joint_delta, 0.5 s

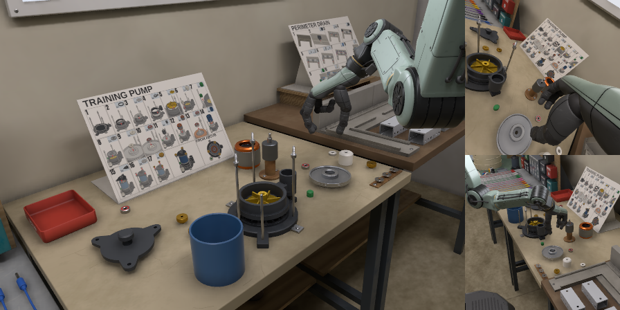R joints 40 15 91 35 -94 -66, 534 -220 156, -2 2 -100, 84 55 -1, 53, tips 19 20 149, 31 92 150, 8 92 149, -14 48 80. Torso joints 820. Base. Camera -148 509 516, 78 -48 -40, -55 -83 -6

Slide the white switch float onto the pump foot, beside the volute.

R568611249509610392499t500500500i500500500m500500500r500500500 B500500500
